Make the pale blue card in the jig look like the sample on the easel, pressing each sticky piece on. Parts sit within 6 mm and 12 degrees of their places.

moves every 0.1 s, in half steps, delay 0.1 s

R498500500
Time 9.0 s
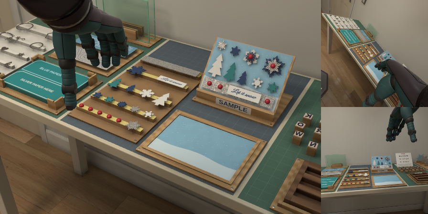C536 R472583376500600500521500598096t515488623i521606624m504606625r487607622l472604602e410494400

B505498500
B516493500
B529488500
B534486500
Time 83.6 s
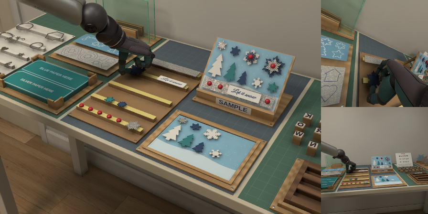C536 R481661515503600501589496545022t517521606i517572607m506544569r490540562l479539556e381566485

R527460451i500497499
R547462420t500503499r500501499l500501499
R561466396
R573474383e561500492
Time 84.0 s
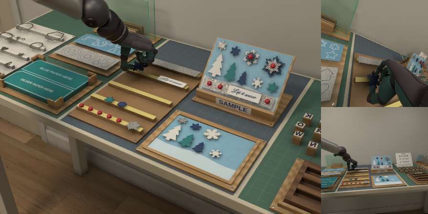C536 R485655508503600501589496545022t517521607i517572608m506544567r490541560l479540554e384563485

R582478376e574510490
R584484376e582518487
R586488374e590516481
R586494374e593520478
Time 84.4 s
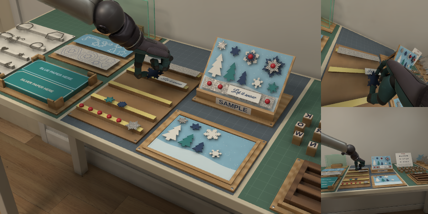C536 R496653492503600501589496545022t517521607i517572608m506544567r490541560l479540554e392564484

R588498375e602524471
R588500377
R590504377
R589506379
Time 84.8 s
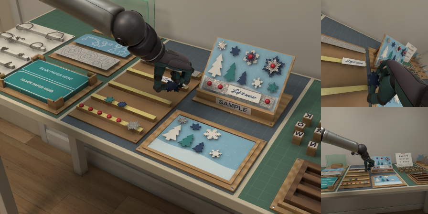C536 R509652473503600501589496545022t517521607i517572608m506544567r490541560l479540554e406567480

R589510379
R589514379e607532435
R589518381e606532427
R591522381e601538420
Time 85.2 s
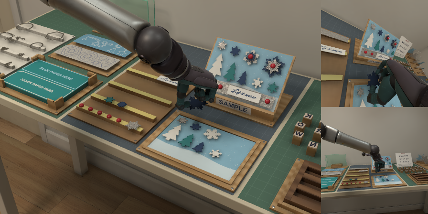C536 R524654453503600502589497545022t517521607i517572608m506544567r490541560l479540554e427572469

R589526385e602536410
R581528398e586536415
R565528416t500504499i501496499m500500499e568532425
R544518444i501495499r499501499l500501499
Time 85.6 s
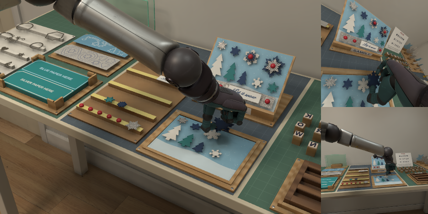C536 R538658436503600501589497545022t517521607i517572608m506544567r490541560l479540554e441577456

Rt500505499m500501498r499501498
Rt500503499i500496499l500501499
hold
Rm500500501r500500501l500500501
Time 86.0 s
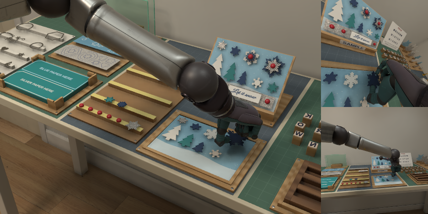C536 R542660431503600502589496545022t517521607i517572608m506545565r490542558l478541553e444578452

hold
R498502498
R498514498500498500500
R496528498
R496534500
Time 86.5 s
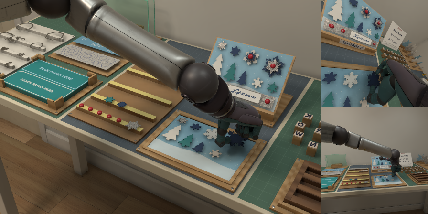C536 R542661431503600502589496545022t517521607i517572608m506545566r490542559l478541554e444579452

R496532500500498500500
R498520500
Rm500499501l501499500
Rt500501500i500499500m500499502r500499502l501499501
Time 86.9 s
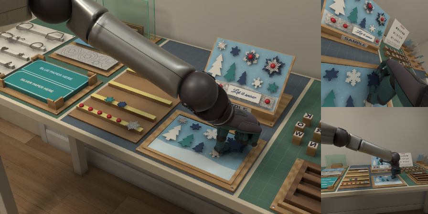C536 R542665431503600502589496546022t517521606i517572608m506545566r490542559l478541554e444581451

Rt499498501i500503500m500499505r500499504l500500502
Rt498495501i499506500m500500506r500500504l501498503
Rt498495501i499506500m500500506r500501503l501498503
Rt498495501m500500503r500500502l501499503
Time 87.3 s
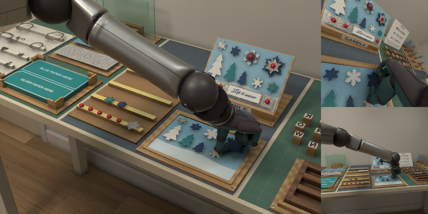C536 R542665432503600501589497546026t516518607i516576608m506543572r490541563l479539557e445581451

hold
Rt500497500r500499501
R496500496t501497500r500499501l500500501
R496490496500500502500
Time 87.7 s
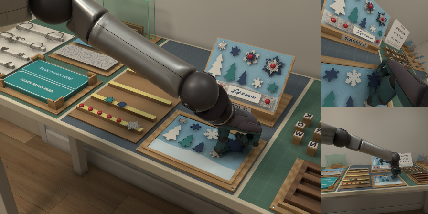C536 R542665432503600501589497546029t515517607i516578607m506543574r490541565l479539559e445581451

R492478495497500506500t501497500
R472476483495500510500e495486512
R451478473495500510500t500501500e481486524
R449492472
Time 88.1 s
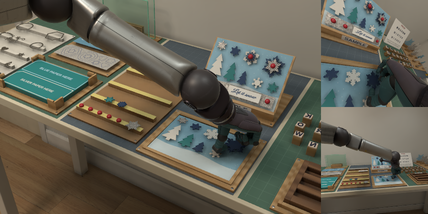C536 R540663430500600500589500546031t516514607i516578607m506543574r490540566l479539560e444579452

R464506480497500506500
R483514490
R492518495500500502500
R496514498
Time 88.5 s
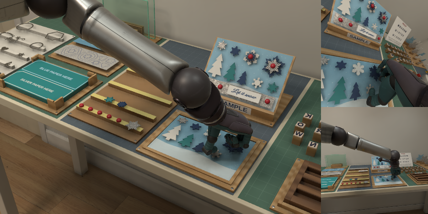C536 R535664428497600498589503546030t516516607i516578607m506543574r490540566l479539560e443579453

hold
Ri500500501
hold
hold
R496490500i500500502
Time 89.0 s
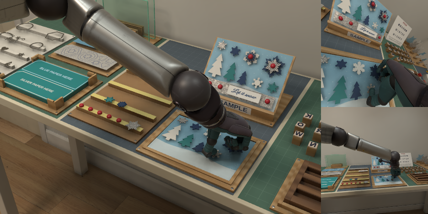C536 R535665427498600499589503546030t516516607i516578606m506543574r490540566l479539560e443580453

R494474501t500503499i500496501
R477458512t501504499
R457444528500500498500t501506500i501495500
R424442548i501495500e434456571
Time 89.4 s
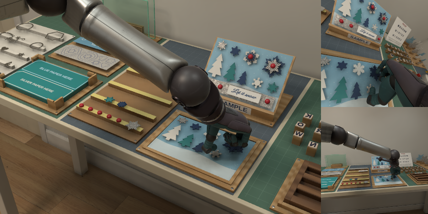C536 R533660429497600499589503546023t516520606i516574608m506543574r490540566l479539560e441576456

R400444566502500496500t500503500i500495500
R381454578i500497500e392460593
R373464581502502496500t500501500e378462590
R368474585502502496500t500499500e369468583
